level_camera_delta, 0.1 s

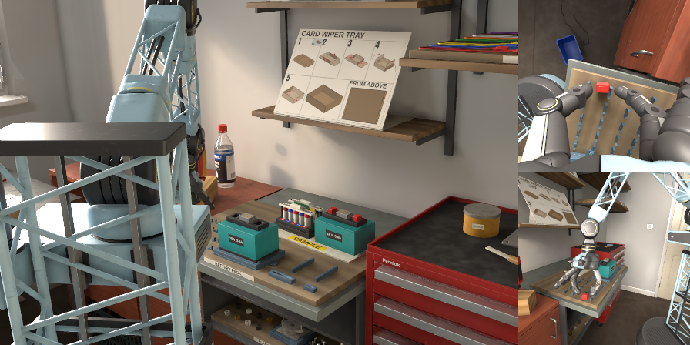R -278 713 1768, -17 98 11, 53 0 85, 37, tips 0 -31 176, 30 125 157, 0 29 178, -30 125 157. Base. Camera 1633, -1 31 95, 100 4 0

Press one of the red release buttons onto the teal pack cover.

R500508499500500500493t500505500i500500500m500495500r500500500 B500500500
